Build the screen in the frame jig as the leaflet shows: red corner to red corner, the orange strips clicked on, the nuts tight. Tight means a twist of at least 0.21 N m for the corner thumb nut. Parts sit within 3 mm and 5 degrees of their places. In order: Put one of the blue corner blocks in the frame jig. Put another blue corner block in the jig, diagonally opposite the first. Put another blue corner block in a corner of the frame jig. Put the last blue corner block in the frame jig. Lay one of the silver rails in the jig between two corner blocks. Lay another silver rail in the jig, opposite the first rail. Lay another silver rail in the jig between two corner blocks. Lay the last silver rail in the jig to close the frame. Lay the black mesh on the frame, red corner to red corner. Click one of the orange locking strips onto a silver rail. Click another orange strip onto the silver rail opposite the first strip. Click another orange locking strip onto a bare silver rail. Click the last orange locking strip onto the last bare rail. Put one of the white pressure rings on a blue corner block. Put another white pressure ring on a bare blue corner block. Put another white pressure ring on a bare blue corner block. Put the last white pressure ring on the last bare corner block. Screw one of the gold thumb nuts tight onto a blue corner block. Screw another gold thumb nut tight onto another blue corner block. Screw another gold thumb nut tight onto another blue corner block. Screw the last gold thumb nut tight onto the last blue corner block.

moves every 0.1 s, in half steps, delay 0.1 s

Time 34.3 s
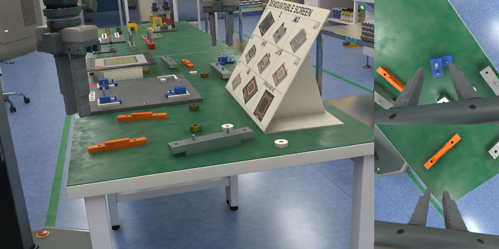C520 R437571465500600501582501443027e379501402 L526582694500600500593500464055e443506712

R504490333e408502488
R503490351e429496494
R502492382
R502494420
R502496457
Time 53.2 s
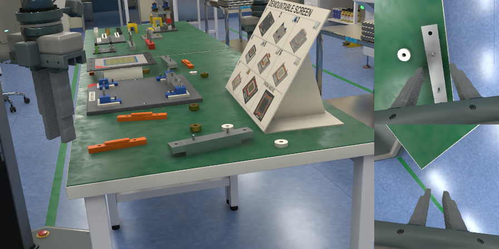C520 R438569428500600500582500443027e358501399 L557596652500600500598500518058e476515677

L497500499
hold
L498498501500500500460
L498498501500500500460
L498498501500500500460
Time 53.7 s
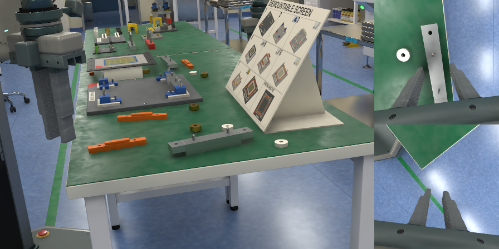C520 R438569428500600500582500443027e358501399 L557596652500600500598500518029e476515677

L498498501500500500471
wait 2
L498474501
L498448501
L498410501
L497386499
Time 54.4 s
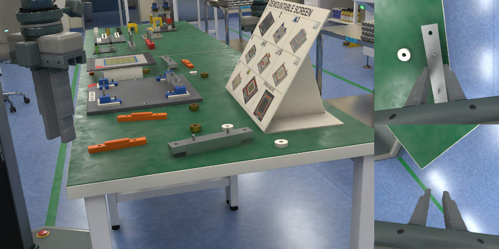C520 R438569429500600500582500443027e358501399 L557592652500600500598500518029e476512678

L496390500
L496410500
L498446501e505470496
L498472501
hold
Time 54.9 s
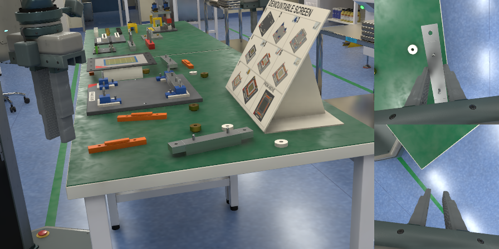C520 R438569428500600500582500443027e358501399 L557575652500600500598500518029e476505679

hold
hold
hold
B498500503
B493498514
B486496530
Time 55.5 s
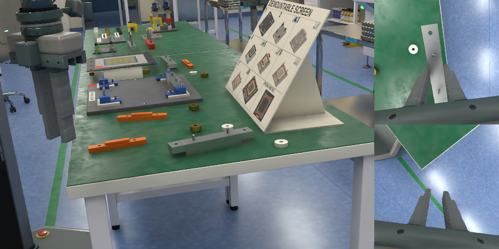C520 R439569429500600500583500444027e359501399 L556574654500600500598500519029e473504681

L495494503 B480494545
B474493557
B470491566
B468490571
B468490572
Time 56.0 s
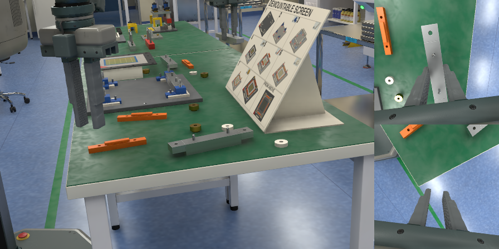C520 R449569445500600500591500458027e375501402 L527574687500600500594500535029e442504699

B469490569
B473491561
B478493551
B484496537
B490498522
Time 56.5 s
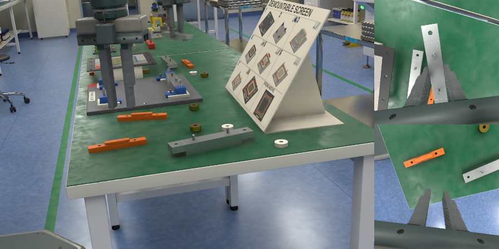C520 R460569472500600500598500482027e401501412 L475574724500600500582500557029e388504716

hold
hold
hold
hold
hold
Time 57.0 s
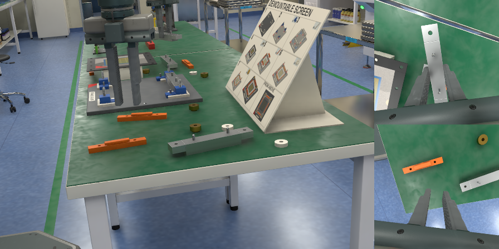C520 R461570474500600500599500485027e402501413 L471574727500600500580500559029e386504716

hold
hold
hold
L491498476500502500500
L481496449500506500500
